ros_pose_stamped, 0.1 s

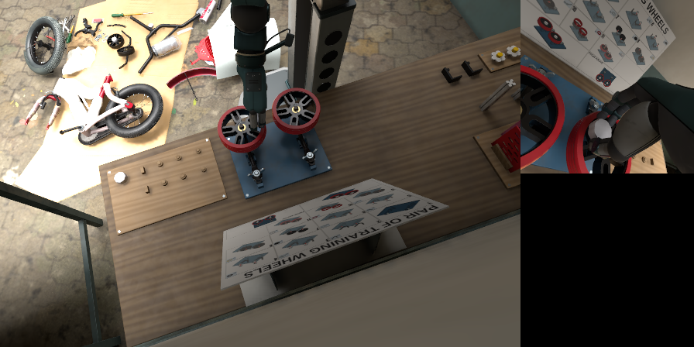R 251 411 142, 9 -3 -100, 32 95 1, 27, tips 15 25 124, 24 66 126, 7 68 125. Base. Camera 328 808 825, -5 -35 -94, -94 33 -7
pose: {position: {x: 0.2506, y: 0.4113, z: 0.1416}, orientation: {x: 0.164, y: 0.985, z: -0.005, w: 0.048}}
gripper: {position: 0.0268}
thumb: {thumb_x: 0.0153, thumb_y: 0.0250, thumb_z: 0.1243}
index: {index_x: 0.0239, index_y: 0.0660, index_z: 0.1257}
middle: {middle_x: 0.0067, middle_y: 0.0676, middle_z: 0.1248}
base: {forward: 0.0000, left: 0.0000, turn_left: 0.000}

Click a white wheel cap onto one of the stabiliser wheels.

pose: {position: {x: 0.1953, y: 0.4089, z: 0.1412}, orientation: {x: 0.112, y: 0.993, z: -0.005, w: 0.045}}
gripper: {position: 0.0122}
thumb: {thumb_x: 0.0170, thumb_y: 0.0378, thumb_z: 0.1214}
index: {index_x: 0.0226, index_y: 0.0587, index_z: 0.1238}
middle: {middle_x: 0.0061, middle_y: 0.0626, middle_z: 0.1231}
